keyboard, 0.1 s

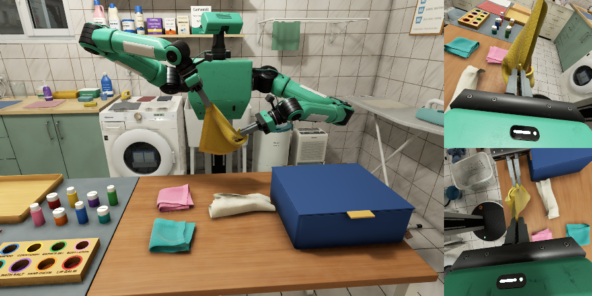R -55 229 975, 48 87 4, 7 0 -100, 3. L 83 345 979, -90 42 -7, -12 -9 99, 5. Base. Camera 1391, 0 39 92, 100 0 0

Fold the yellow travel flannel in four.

R> a1 r5 w1 k1 j1 L> a5 f2 k1 j2 x1
